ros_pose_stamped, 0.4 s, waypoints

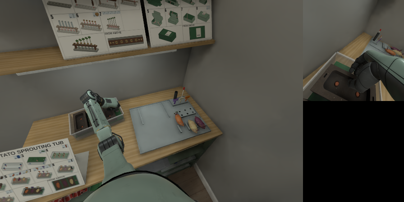R 787 120 89, 23 13 -97, 21 -97 -8, 22, tips 19 36 148, 31 76 150, 8 79 149, -13 49 77. Base. Camera 108 -21 798, 68 -19 -71, -27 -96 0
pose: {position: {x: 0.7870, y: 0.1199, z: 0.0887}, orientation: {x: -0.986, y: -0.100, z: -0.120, w: 0.054}}
gripper: {position: 0.0224}
thumb: {thumb_x: 0.0190, thumb_y: 0.0358, thumb_z: 0.1484}
index: {index_x: 0.0309, index_y: 0.0759, index_z: 0.1501}
middle: {middle_x: 0.0084, middle_y: 0.0787, middle_z: 0.1494}
ring: {ring_x: -0.0133, ring_y: 0.0492, ring_z: 0.0771}
base: {forward: 0.0000, left: 0.0000, turn_left: 0.000}

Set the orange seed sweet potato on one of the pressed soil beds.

pose: {position: {x: 0.7743, y: 0.0868, z: 0.1272}, orientation: {x: -0.986, y: -0.101, z: -0.120, w: 0.057}}
gripper: {position: 0.0212}
thumb: {thumb_x: 0.0191, thumb_y: 0.0359, thumb_z: 0.1484}
index: {index_x: 0.0309, index_y: 0.0760, index_z: 0.1501}
middle: {middle_x: 0.0077, middle_y: 0.0760, middle_z: 0.1498}
ring: {ring_x: -0.0134, ring_y: 0.0488, ring_z: 0.0796}
